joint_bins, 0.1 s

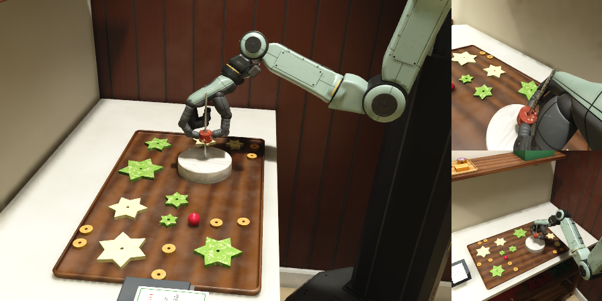R joints 63 4 106 27 -81 -14, 409 -371 97, 19 23 -96, 76 -65 -1, 15, tips 22 32 128, 23 79 130, 8 53 81, -13 50 72. Torso joints 735. Base. Camera 1125 385 624, -64 -61 -47, -70 71 4

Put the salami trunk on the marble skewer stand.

128 127 121 129 135 124 27 128 128 128 128 128 128 128 128 128 128 128 128 128 128 128 128
